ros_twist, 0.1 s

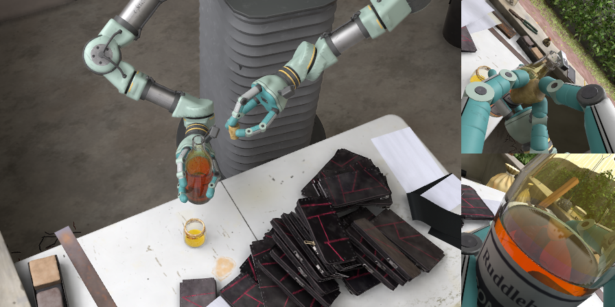R 583 -374 129, 95 -32 0, -32 -95 0, 58, tips 0 -39 153, 30 21 147, -30 20 148. L 525 -257 264, 41 -88 -23, -18 -32 93, 17, tips 0 9 146, 18 -9 149, -18 -9 149. Camera 1498 -612 1491, -58 21 -79, 30 95 3

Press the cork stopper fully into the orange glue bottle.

right_twist: {linear: {x: 0.000, y: 0.000, z: 0.000}, angular: {x: 0.00, y: 0.00, z: 0.00}}
right_gripper: {position: 0.043}
right_thumb: {thumb_x: 0.000, thumb_y: 0.000, thumb_z: 0.000}
right_index: {index_x: 0.000, index_y: 0.000, index_z: 0.000}
right_middle: {middle_x: 0.000, middle_y: 0.000, middle_z: 0.000}
left_twist: {linear: {x: 0.022, y: -0.093, z: 0.086}, angular: {x: 0.03, y: -0.12, z: -0.22}}
left_gripper: {position: 0.002}
left_thumb: {thumb_x: 0.000, thumb_y: 0.000, thumb_z: 0.000}
left_index: {index_x: 0.000, index_y: 0.000, index_z: 0.000}
left_middle: {middle_x: 0.000, middle_y: 0.000, middle_z: 0.000}
